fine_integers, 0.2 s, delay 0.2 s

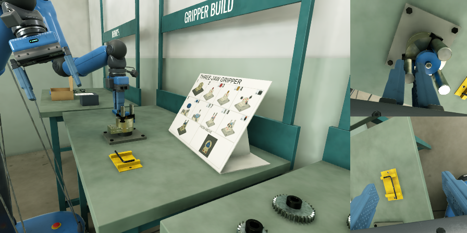R 392 -367 239, 38 -18 -91, -88 -36 -30, 94. L 476 -24 127, 0 0 -100, 61 -80 0, 16. Base. Camera 640 -897 305, 8 97 -24, 100 -7 3
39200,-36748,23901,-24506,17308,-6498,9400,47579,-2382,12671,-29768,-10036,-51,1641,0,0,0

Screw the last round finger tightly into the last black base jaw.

39191,-36732,23934,-24504,17308,-6503,9400,47563,-2293,12642,-31235,3503,-52,2636,-8,9,1
